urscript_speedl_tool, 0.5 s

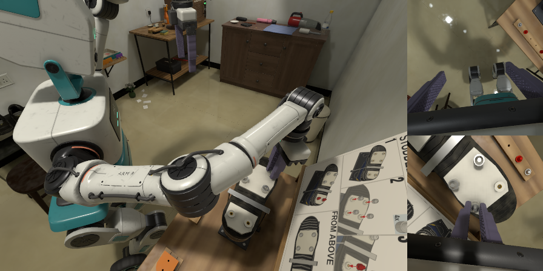R 218 491 339, -1 100 0, -15 0 99, 18. L -64 273 677, 0 100 0, 36 0 -93, 128. Base. Camera 660, 0 70 72, 100 0 0

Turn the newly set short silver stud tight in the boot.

speedl(in_tool([-0.001, -0.002, 0.000, -0.01, 0.00, 2.09]), a=5) # right
rq_move(234) # right
speedl(in_tool([0.000, 0.000, 0.000, 0.00, 0.00, 0.00]), a=5) # left
rq_move(0) # left
set_base([0.000, 0.000, 0.000])
